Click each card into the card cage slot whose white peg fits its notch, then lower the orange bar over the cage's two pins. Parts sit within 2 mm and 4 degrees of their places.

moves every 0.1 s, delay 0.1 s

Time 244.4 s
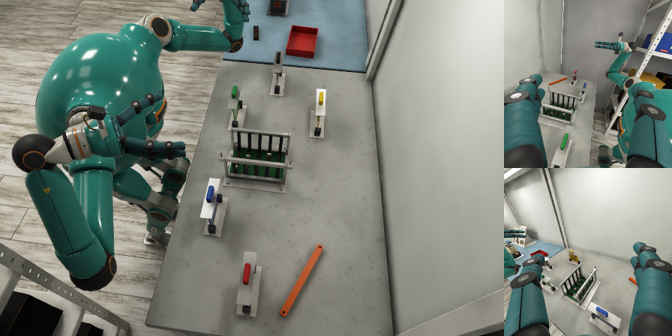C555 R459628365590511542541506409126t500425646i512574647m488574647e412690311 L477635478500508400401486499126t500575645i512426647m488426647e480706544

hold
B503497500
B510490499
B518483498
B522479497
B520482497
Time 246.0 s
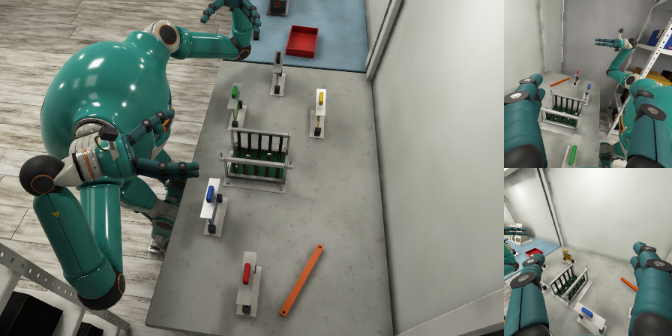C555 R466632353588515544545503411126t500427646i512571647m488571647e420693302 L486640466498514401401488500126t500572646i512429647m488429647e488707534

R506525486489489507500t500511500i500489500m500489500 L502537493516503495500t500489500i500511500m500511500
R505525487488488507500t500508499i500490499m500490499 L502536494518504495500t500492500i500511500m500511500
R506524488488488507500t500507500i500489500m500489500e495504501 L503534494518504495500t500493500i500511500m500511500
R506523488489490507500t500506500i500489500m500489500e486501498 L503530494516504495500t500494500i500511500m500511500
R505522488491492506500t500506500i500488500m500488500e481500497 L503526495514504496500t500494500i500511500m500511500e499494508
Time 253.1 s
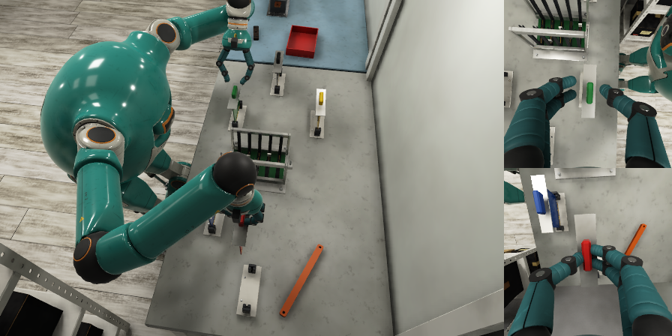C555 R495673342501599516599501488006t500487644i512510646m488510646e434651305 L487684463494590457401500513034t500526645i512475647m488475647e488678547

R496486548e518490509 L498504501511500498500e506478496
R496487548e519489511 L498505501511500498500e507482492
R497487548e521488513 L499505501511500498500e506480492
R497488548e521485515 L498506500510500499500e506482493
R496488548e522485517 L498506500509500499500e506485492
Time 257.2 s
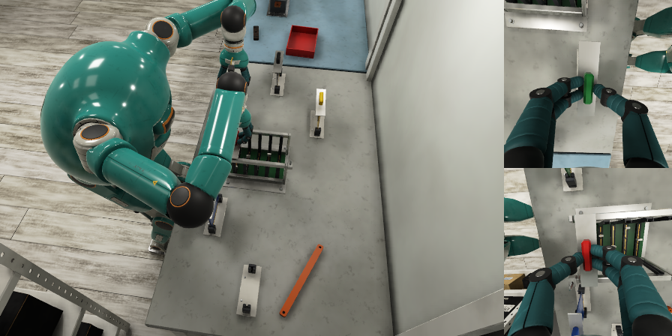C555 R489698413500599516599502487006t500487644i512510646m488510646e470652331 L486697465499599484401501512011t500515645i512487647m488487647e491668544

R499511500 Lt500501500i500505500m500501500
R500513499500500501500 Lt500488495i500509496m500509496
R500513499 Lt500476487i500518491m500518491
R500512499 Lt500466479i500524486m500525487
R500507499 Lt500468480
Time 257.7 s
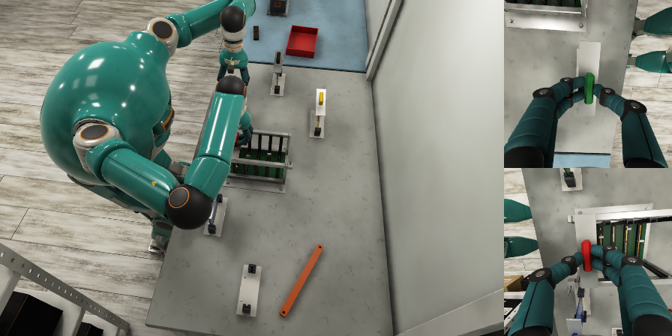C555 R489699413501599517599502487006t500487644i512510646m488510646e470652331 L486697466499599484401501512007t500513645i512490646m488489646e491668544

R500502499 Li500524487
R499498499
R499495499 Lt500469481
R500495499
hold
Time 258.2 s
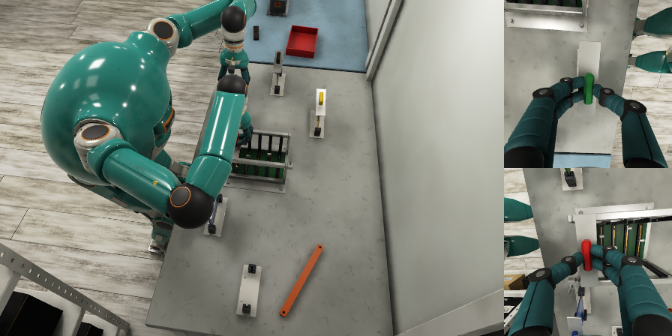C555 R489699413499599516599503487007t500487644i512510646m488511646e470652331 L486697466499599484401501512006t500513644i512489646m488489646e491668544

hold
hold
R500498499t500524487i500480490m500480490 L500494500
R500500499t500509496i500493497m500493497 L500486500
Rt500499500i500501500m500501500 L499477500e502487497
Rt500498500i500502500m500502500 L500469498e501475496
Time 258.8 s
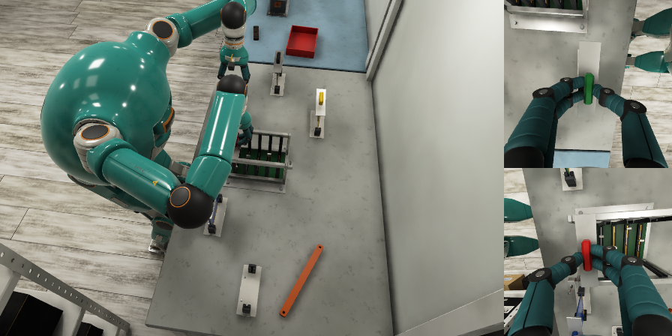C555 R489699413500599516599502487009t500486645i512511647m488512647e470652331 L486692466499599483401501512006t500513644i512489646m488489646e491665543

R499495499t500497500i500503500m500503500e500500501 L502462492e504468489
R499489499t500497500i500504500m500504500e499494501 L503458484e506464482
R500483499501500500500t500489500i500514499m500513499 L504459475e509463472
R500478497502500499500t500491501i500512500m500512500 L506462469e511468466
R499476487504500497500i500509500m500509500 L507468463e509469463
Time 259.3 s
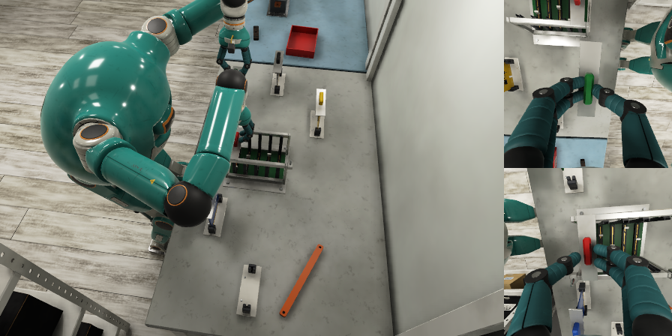C555 R489692412500598517599502487028t500476645i512522646m488522646e469649331 L488671456499599484401501512006t500513644i512489646m488489646e495647532

R499476474506500496500 L508474459e507471461
R498481463508501495500 L508483455500500499500e509481457
R498488457509501494500 L509491453e509488455
R498493454510500494500 L510497452e504486459
R498495453511500493500 L510500452e501486460
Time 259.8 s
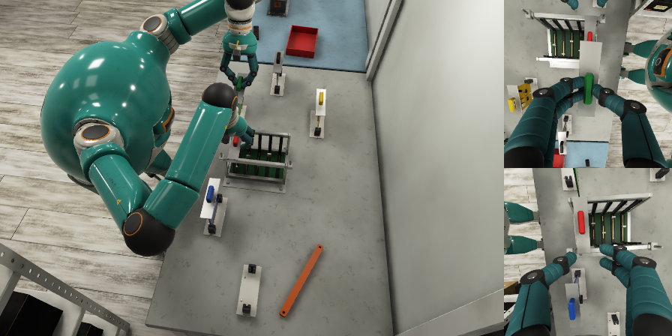C555 R488683393509594532599495486034t500474646i512525647m488525646e447649312 L493662432499599484401501512006t500513644i512489646m488489646e500636509

R497496453511500493500 L509505454e502495461
R497496454509500494500 L508511458e502500462
R498497459507500495500 L505517472e503506477
R499497465506500496500 L502520487t500470482i500525486m500525487
R499498474504500497500 L501517497
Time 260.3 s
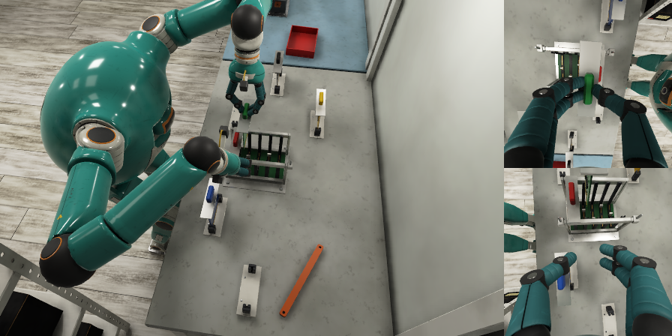C555 R488681370518586548598488484034t500474646i512525647m488525646e416647302 L497669414499599484401501512006t500513644i512489646m488489646e501636493

R500499483502500498500 L501510500
R500499492 L500504501
R500500497
L500500500
hold
hold
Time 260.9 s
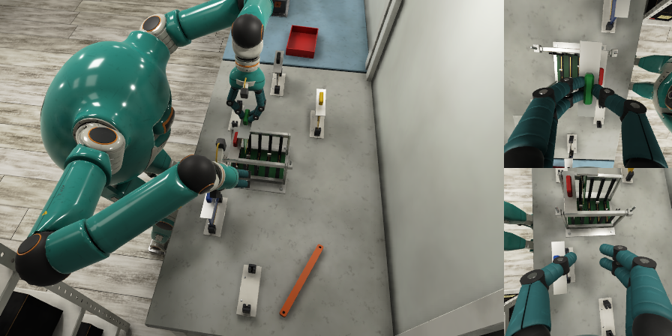C555 R488681366520585550598487484034t500474646i512525647m488525646e411646302 L497672413499599483401501512006t500513644i512489646m488489646e502638494

L501501500
L501502500500499501500
L501503500
L500503500
L500506500
L500510500
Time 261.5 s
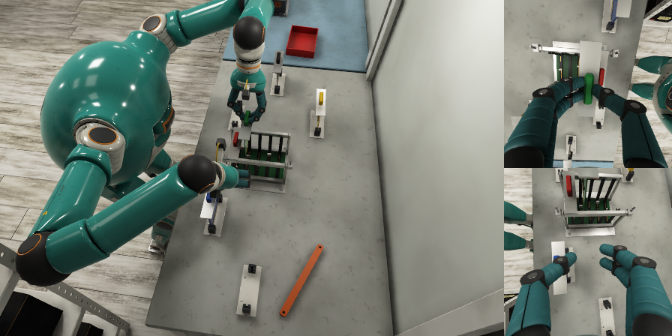C555 R488681366520585550598487484034t500474646i512525647m488525646e411646302 L497673413498599483401500511006t500513644i512489646m488489646e502639494

L500515500
L500519501
L500524500
L500528500
L500528500
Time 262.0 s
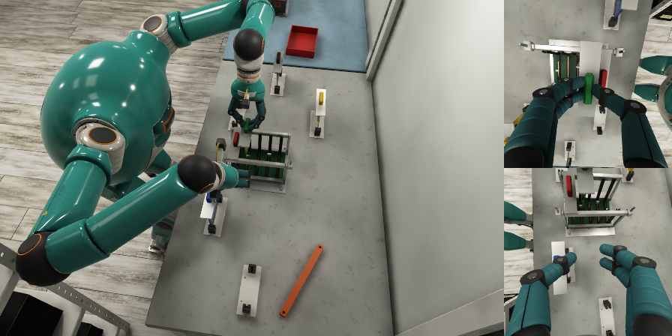C555 R488681366520585550598487484034t500474646i512525647m488525646e411646302 L498684413498599484401500511006t500513644i512489646m488489646e504646495

L500527501
L500523500
L500518500
L500515500e501505502
L500514500e501504502
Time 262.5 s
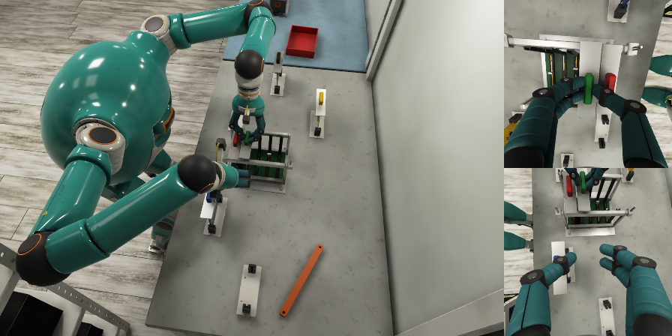C555 R488681366520585550598487484034t500474646i512525647m488525646e411646302 L498696413498599484401500511006t500513644i512489646m488489646e506651496

L500511500
L500513501
L501513500
L501512500
L500507500
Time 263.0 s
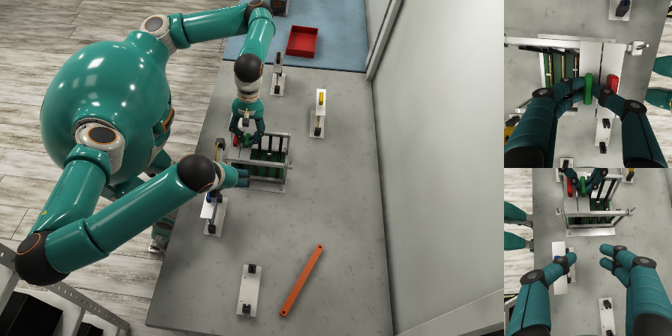C555 R487680366520585550598487484034t500474646i512525647m488525646e411646302 L498698414499598483401501511006t500512644i512489646m488489646e506652497

L500502500
L500498500
L500495500
L500495500
L500495500
hold
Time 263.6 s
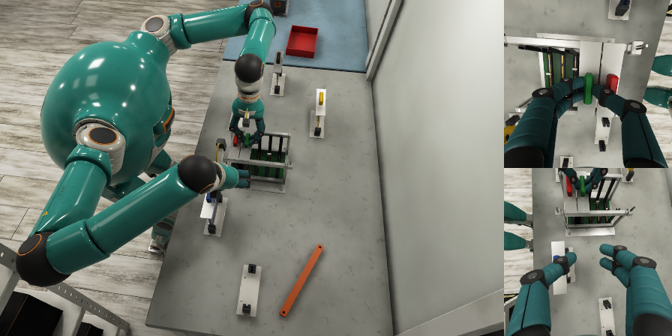C555 R488680366520585550598487484034t500474646i512525647m488525646e411646302 L498698414498599484401500511006t500513644i512489646m488489646e506651496

hold
L500498500t500483492i500513494m500513494
L500500500t500499500i500501500m500501500
Lt500502500i500499500m500499500
R500500500 Lt500503500i500498500m500497500
L500495500t500503499i500497499m500496499
L500488500499500500500t500509500i500490500m500491500
L500479502496500499500t500513500i500488500m500489500
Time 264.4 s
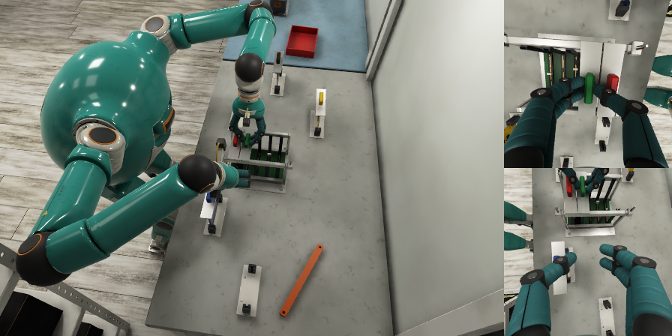C555 R488680366520585550598487484034t500474646i512525647m488525646e411646302 L498696413498599483401500511013t500517644i512486646m488485646e505650497

L502475507493500499500t500509501
L505477519488500498500t500504501
L508482530484500497500
L511488539482500496500e486510570
L512494543482500497500e478514574
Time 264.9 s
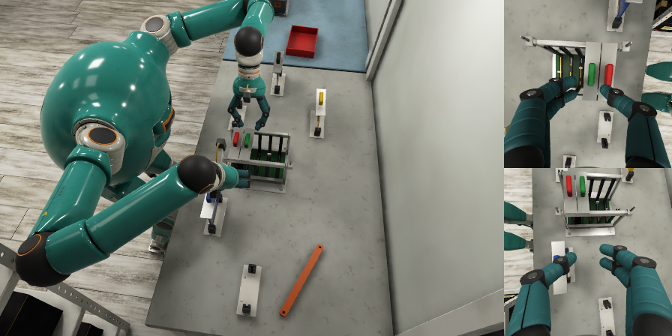C555 R488680366520584550598487484034t500474646i512525647m488525646e411646302 L500684422503593463401507511034t500526645i512475646m488475646e501651520

L513498547483500497500e468515576
L514500550484500497500
L515500552487501497500
L515500552490501498500
L515499551494500499500
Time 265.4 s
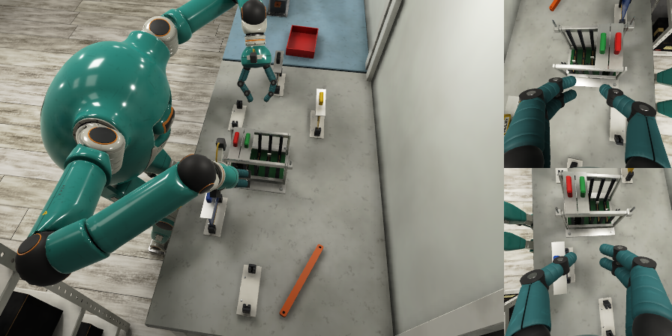C555 R488680366520584550598487484034t500474646i512525647m488525646e411646302 L507683448508578438402516508034t500526646i512475646m488475646e478656556

L515500550
L515500550502500500500
L515499550506501501500
L515498549510501502500
L515499549513500503500
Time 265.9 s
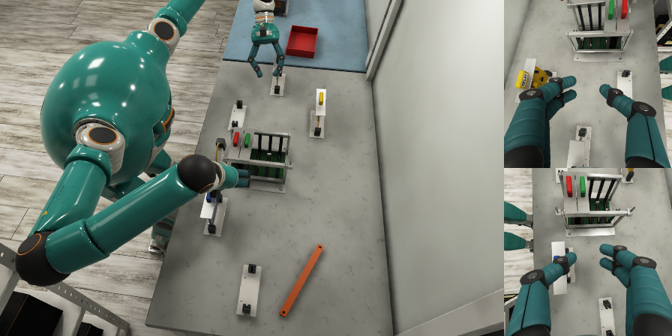C555 R488680366520584550598487484034t500474646i512525647m488525646e411646302 L514682476507579439402516509034t500526646i512475646m488475646e461650566

L515500547516500503500
L514501544518500503500
L513504541519500504500e513501493
L512506537519500504500e514503493
L510509530517500503500
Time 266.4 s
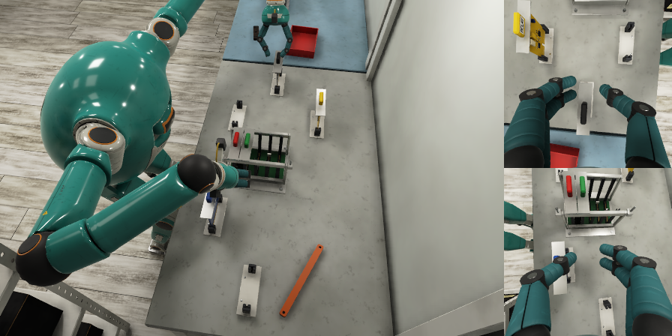C555 R488681366520585550598487484034t500474646i512525647m488525646e412646302 L521683501502594465401506512034t500526646i512475646m488475646e464651564

L509513524515500503500
L506514515511500502500
L503512507
L501508503502500500500
L500503501
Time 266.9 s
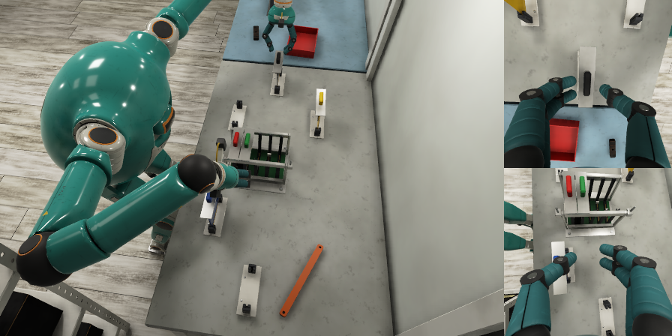C555 R488680366520585550598487484034t500474646i512525647m488525646e411646302 L524689510498598482401500513034t500526646i512475646m488475646e467653563

hold
hold
L501505499t500495500i500504500m500504500
L501510499
L501513499t500495500i500504500m500504500
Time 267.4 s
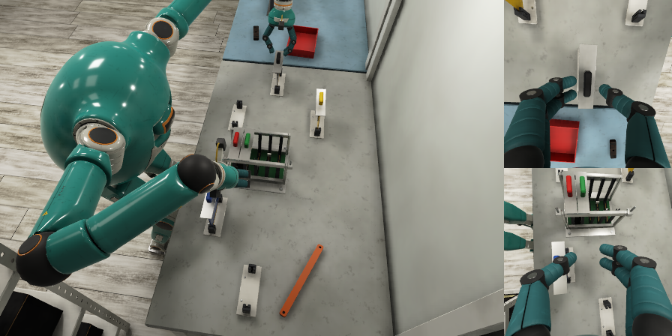C555 R488680366520585550598487484034t500474646i512525647m488525646e411646302 L524692510498599483401500513028t500523646i512477646m488477646e468653563

L501513500t500495500i500504500m500504500
L500511501t500495500i500504500m500504500
L500508501t500495500i500504500m500504500
L500504500t500495500i500504500m500504500
Lt500495500i500504500m500504500
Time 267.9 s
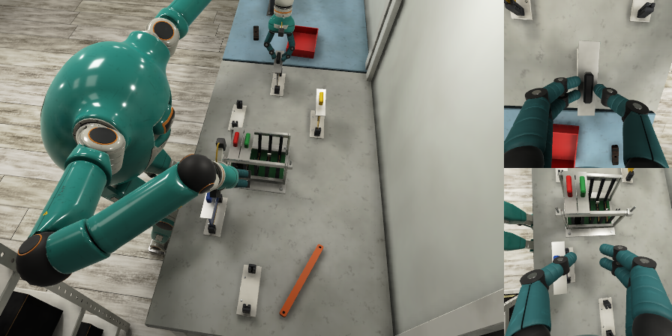C555 R488680366520585550598487484034t500474646i512525647m488525646e411646302 L525697510498599483401500513016t500516646i512482646m488483646e467654563

Lt500495500i500504500m500504500
Lt500495500i500504500m500504500
Lt500499500i500505500m500501500
Lt500493497i500505498m500505498
Lt500481490i500514494m500514494
Lt500470481i500522489m500523489
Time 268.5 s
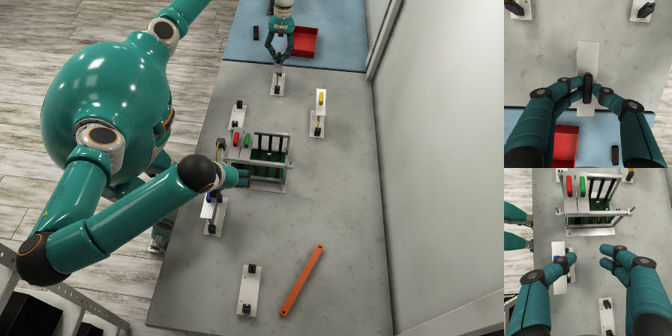C555 R488680366520585550598487484034t500474646i512525647m488525646e411646302 L525697510498599483401500513009t500512646i512486647m488486646e467654563

R499500500 L500499500t500468479i500524487m500525487
R495501500498500502500 L500493500i500525487m500525488
R490502500496500503500 L500485500
R487503500494500504500 L500474499t500470481
R485504500492499505500 L499466496
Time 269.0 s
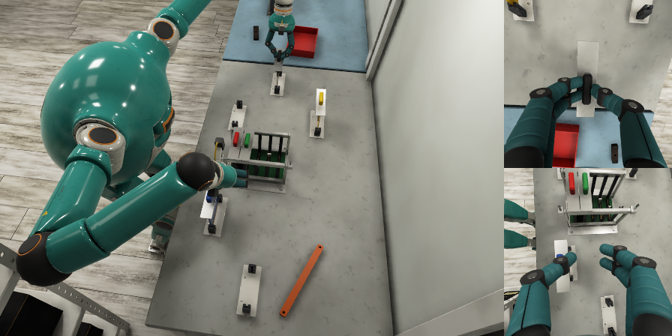C555 R485681366517587546598489484034t500474646i512525647m488525646e411646302 L525693510498599483401500513006t500510644i512487646m488487646e468653562

R486505501491499505500 L496464483
R488505501491500505500 L493468468e522496483
R489505500491500505500 L491475457501500500500
R489506500491499505500 L490481452
R489508501491499505500 L490485450
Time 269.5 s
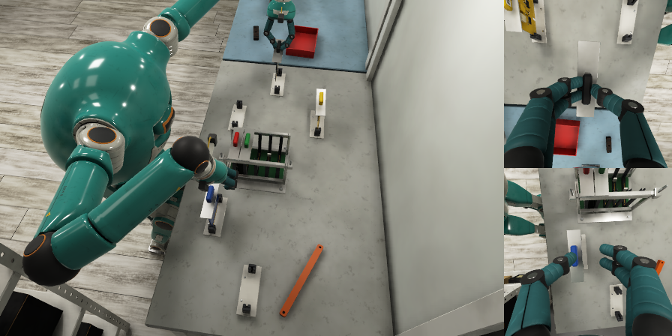C555 R478684365509595531599495487034t500474646i512525647m488525646e416647302 L522676496498599484401500513006t500510644i512487646m488487646e480652553

R489509501492500505500 L490486449e523489472
R490511500493500505500 L490486449e518481472
R492513500494499504500 L489485450e517480469
R496512501496499503500 L489485450e519485465
R498509500 L490486450e517485463
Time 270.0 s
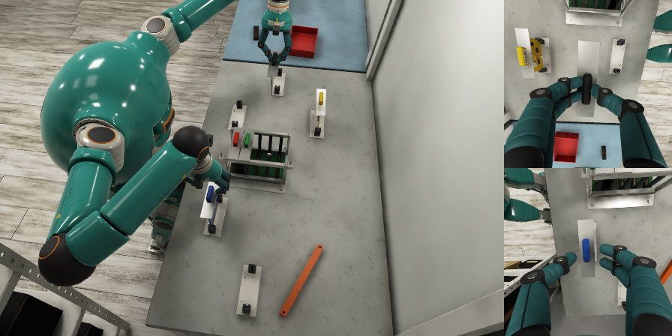C555 R473690365501598517599501488034t500474646i512525647m488525646e421648302 L516669468498599484401500513006t500510644i512487646m488487646e492644536

R499505500 L490487450e513481462
L489488450e511482460
L488490449e510486459
L489494448
L489497448
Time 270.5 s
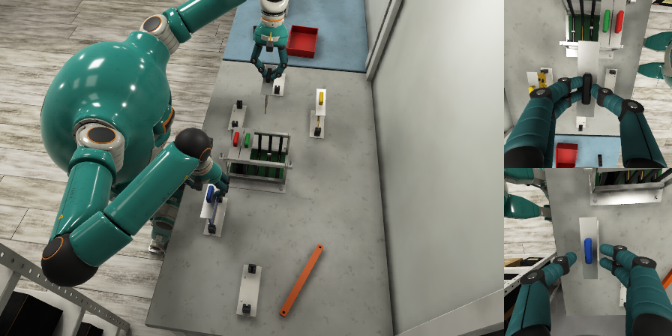C555 R472691365500599517599502488034t500474646i512525647m488525646e421649302 L511662441498599484401500513006t500510644i512487646m488487646e498636513

L489500449
L489505450
L490510454
L494516468
L497520485
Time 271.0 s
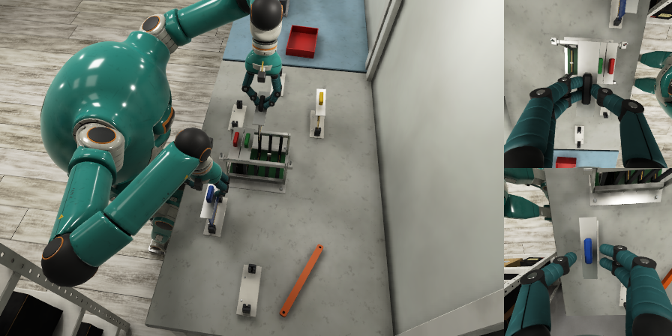C555 R472691365500599517599502488034t500474646i512525647m488525646e421649302 L506665414498599484401500513006t500510644i512487646m488487646e501636492

L499517496e502505501
L499511500
L500505500
hold
hold
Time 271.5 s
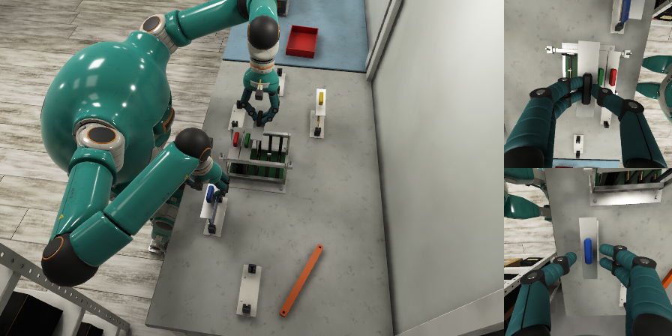C555 R472691365500599517599502488034t500474646i512525647m488525646e421649302 L506672412498599484401501512006t500510644i512487646m488487646e502638492

hold
R500505499500501499500t500505500i500495500m500495500 L499501501
R500510499 L498502502499499500500
R500512499t500505500i500495500 L498502502
R500512500t500505500i500495500m500495500 L499503501
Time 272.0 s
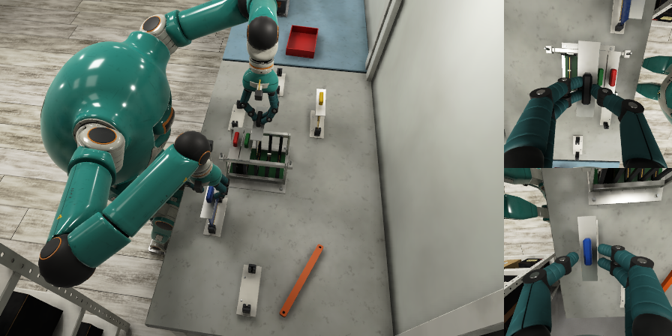C555 R472695365501599517599501487025t500479646i512521647m488521646e419649302 L505672413499598483401501512006t500510644i512487646m488487646e502638493

R500510500t500505500i500495500m500495500 L500507500
R500508500t500505500i500495500m500495500 L500510500
Rt500505500i500495500m500495500 L500515500
Rt500505500i500495500m500495500 L500519500
Rt500505500i500495500m500495500 L500524500
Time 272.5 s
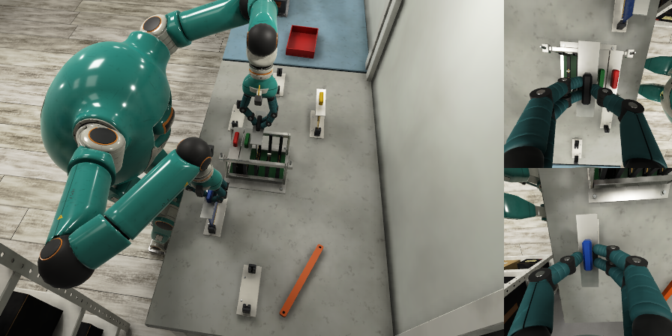C555 R472698365501599517599501487012t500486646i512514647m488515647e419649302 L505679413499598483401501512006t500510644i512487646m488487646e503642494

Rt500501500i500495500m500495500 L501527500
Rt500507497i500495498m500495498 L500529500
Rt500520489i500486493m500486493 L500527500
Rt500531481i500478488m500478488 L500523500
Rt500533479i500476487m500476487 L500518500
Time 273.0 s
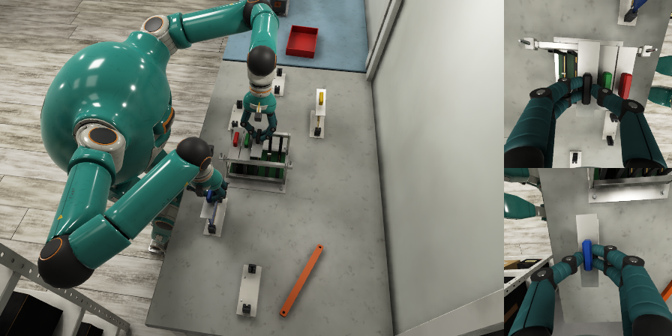C555 R472698365501599517599501487007t500488645i512512646m488512646e419649302 L505694412499598483401501512006t500510644i512487646m488487646e505649496

Ri500476487 L500515501
Rt500531481m500476488 L500514501
L500511500
L500512500t500471482i500526486m500525487
L500513500t500470481i500525488m500525488
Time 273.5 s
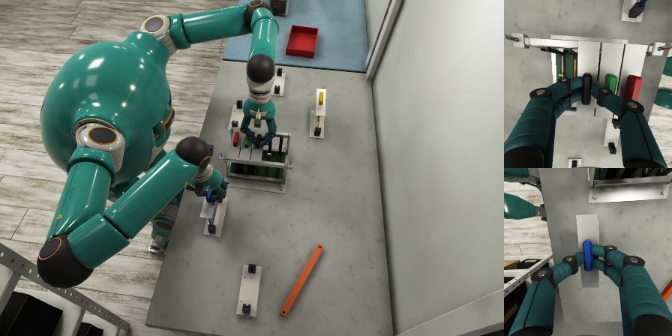C555 R472698365502599517599500487007t500488645i512512646m488512646e419649302 L505698413499598482401501512006t500510644i512487646m488487646e506652497

L500511500
L500507500e500500499
L500502500e499496499
L500498500
L500494500
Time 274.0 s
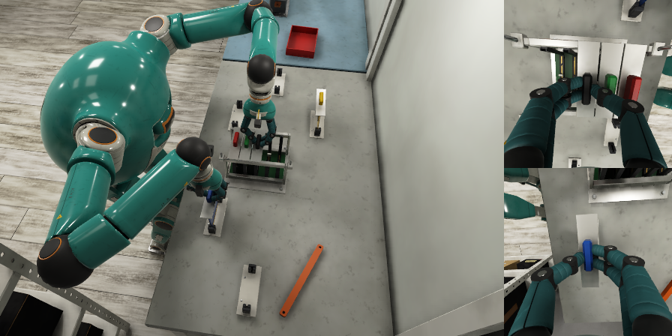C555 R472698365501599517599501487007t500488645i512512646m488512646e419649302 L505698413498598483401500512006t500510644i512487646m488487646e505651496

hold
hold
hold
hold
R500495500 L500497500500500499500t500476486i500519491m500519491
R499488500 L500500500t500491497i500507498m500507498
